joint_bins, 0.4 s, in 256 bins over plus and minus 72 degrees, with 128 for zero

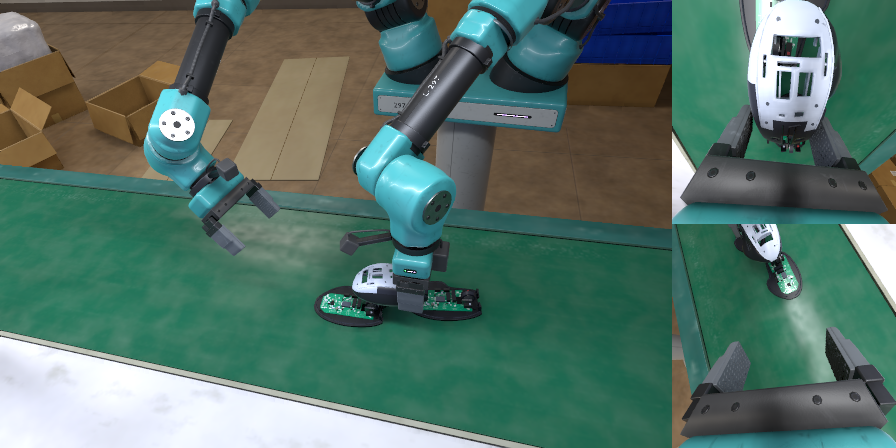R joints 9 57 61 29 63 74, 765 -260 118, 11 71 -70, 99 -14 1, 94. L joints -18 68 66 -24 55 -53, 768 28 62, 0 0 -100, -100 -7 0, 71. Camera 1246 134 648, -67 -32 -67, -35 93 -10

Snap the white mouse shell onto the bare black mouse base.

135 124 125 126 137 125 254 121 144 96 133 145 121 175
